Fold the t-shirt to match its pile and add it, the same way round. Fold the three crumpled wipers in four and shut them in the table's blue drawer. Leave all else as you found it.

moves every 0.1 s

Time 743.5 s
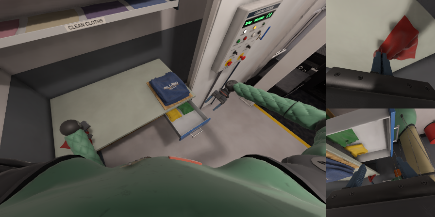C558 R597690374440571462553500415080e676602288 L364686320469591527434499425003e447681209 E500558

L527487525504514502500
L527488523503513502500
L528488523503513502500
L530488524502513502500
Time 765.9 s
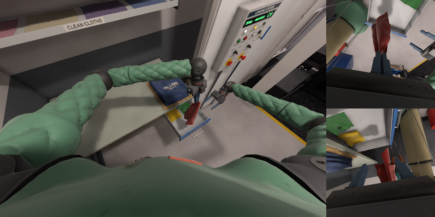C558 R591687373429553455554500416070e672606288 L553638349519595475579500561003e418603356 E500558

hold
hold
hold
hold
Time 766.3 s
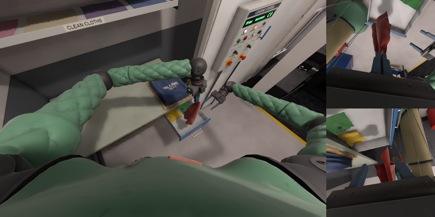C558 R591687373429553455554500416070e672606288 L553638349519595475579500561003e418603356 E500558

hold
R497497497499498501496
R495497496499496502500
R492497494499494502495
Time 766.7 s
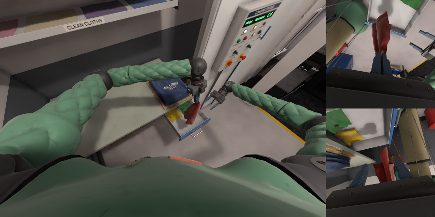C558 R590687372429552452557500418065e671607289 L553638349519595475579500561003e418603356 E500558

R490496493499493502495
R486495490498492502500
R484494489498491502494
R483494487498491502500
